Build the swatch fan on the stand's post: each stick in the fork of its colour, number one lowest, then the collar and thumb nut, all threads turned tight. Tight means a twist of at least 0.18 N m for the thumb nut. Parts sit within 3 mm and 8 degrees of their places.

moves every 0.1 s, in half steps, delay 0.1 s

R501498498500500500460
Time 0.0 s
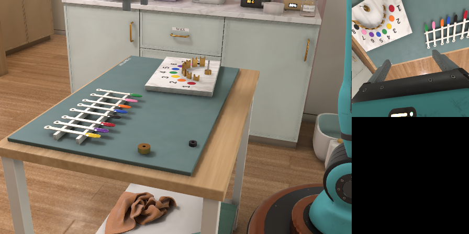C525 R475540522500600500469500405110

R499506480501500504460
R493522455504500512460
R487538423506498519460
R485550401508498526460
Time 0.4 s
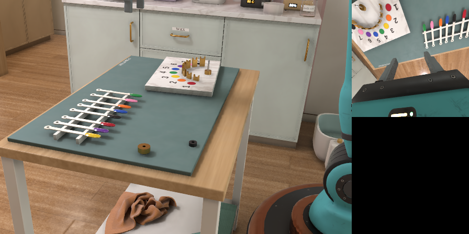C525 R473543516495600502469500405049

R481554389509498529470
R480556384508498531500
R480556384508498531500
R480558384508498531500
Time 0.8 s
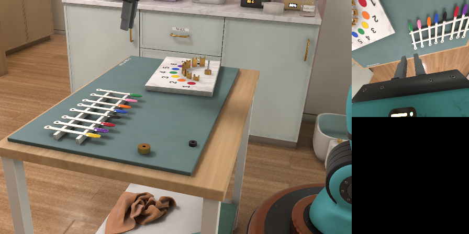C525 R469553497478597507471500404019

R480558384508498531500
R480558384508498531500
R480556384508498531500
R480556384508498531500
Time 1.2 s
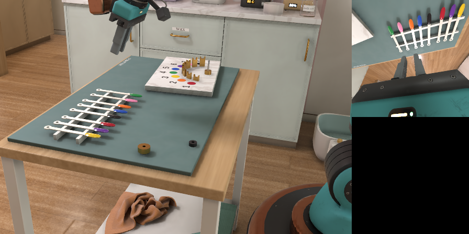C525 R466562480464593511471501404019

R480558384506498530500
R481560387506498530500
R482568396506498530500
R486580410507498528500
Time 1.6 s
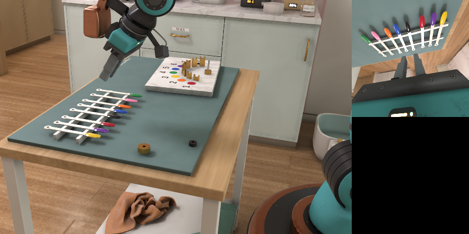C525 R462574459447583516472501404019

R489580430504498523500
R492572452503498516500
R497546473500498511500
R500524487
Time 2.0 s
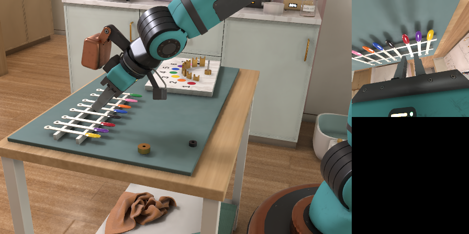C525 R460587449438576518473500404019

hold
hold
hold
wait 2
R501496503
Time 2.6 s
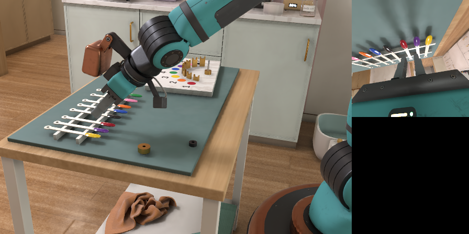C525 R460588448437576517473500404019

R503496503
hold
hold
hold
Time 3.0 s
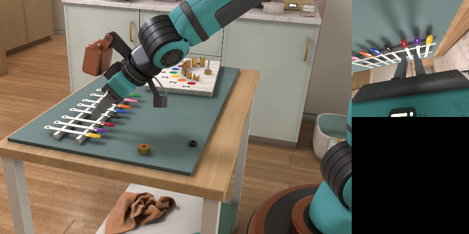C525 R460587449437576517473500404019

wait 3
R489502507
R474510512
R461520520
R456526522502502501500
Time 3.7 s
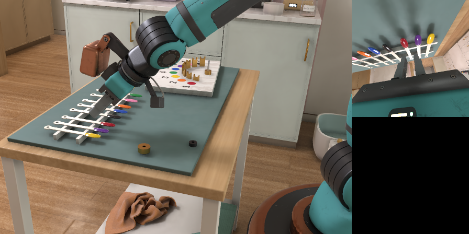C525 R456589450437576517473500404019

R468528518
R481528510
R495518502500500500500
hold
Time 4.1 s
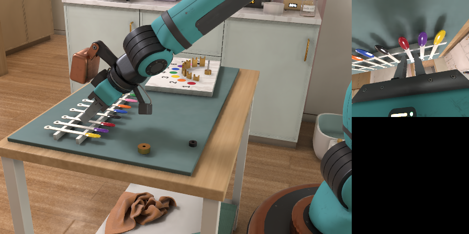C525 R452594453437576519472501404019

hold
R502498501500500500495
hold
R502498501500500500496
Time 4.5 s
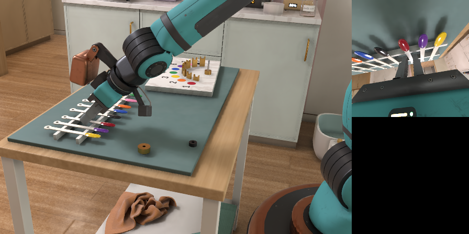C525 R452595453437576518472500404014

hold
R502498501500500500497
hold
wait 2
R503474503499504502497
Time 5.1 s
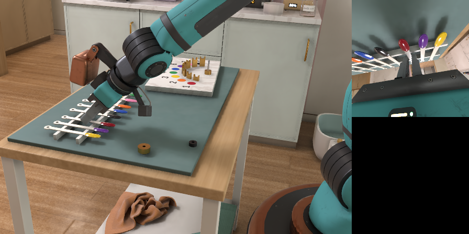C525 R452595453437576518472501404009

R506448506499510502500
R512424515499522502500
R520416526500534500500
R529422538500544500500
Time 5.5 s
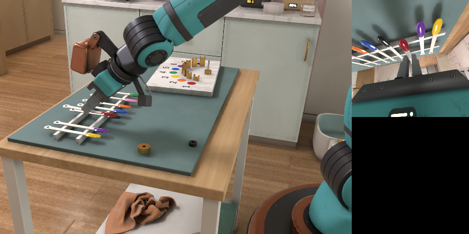C525 R453585455439575525463500407009

R535432549500548500500
R545448559500548500500
R550464567501548498500
R560478575501548498500
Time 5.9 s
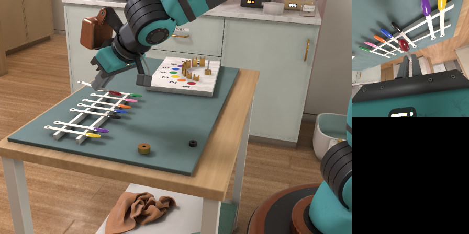C525 R460575464448576540438500421009

R564488581503550499500
R567496584502550501500
R569498585502550501500
R570498587500548500500
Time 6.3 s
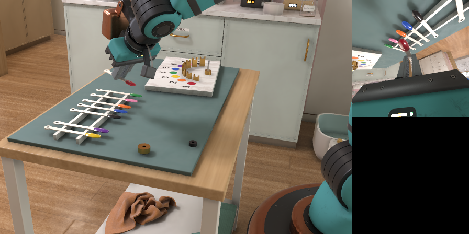C525 R471574477462576553418500442009

R571498585501548498500
R571498585501548498500
R570500583503550499500
R570500583502550501500
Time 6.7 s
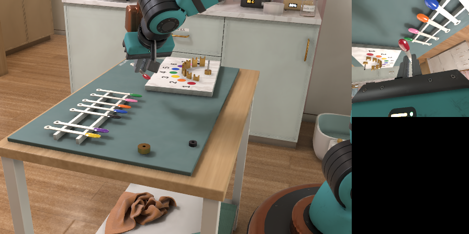C525 R483574492479576562405500467009

R571500581500550500500
R571498581501548498500
R573498582501548498500
R571498581501548498500
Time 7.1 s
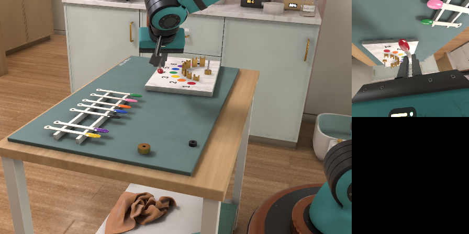C525 R495574505497576565400500496009

R571500579501548498500
R571500579501548498500
R571500579501548498500
R571500579502550501500
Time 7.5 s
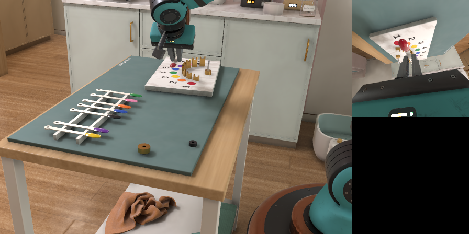C525 R507574519516576563403500524009

R568502576502548501500
R561504567501540498500
R549506554501530498500
R531504532501518498500
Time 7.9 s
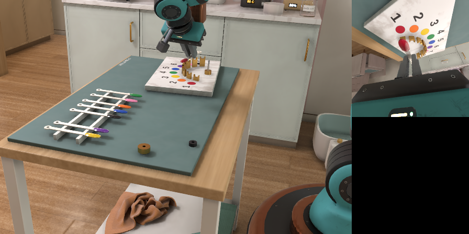C525 R518574530531576557412500547009

R516502514
hold
hold
hold
hold
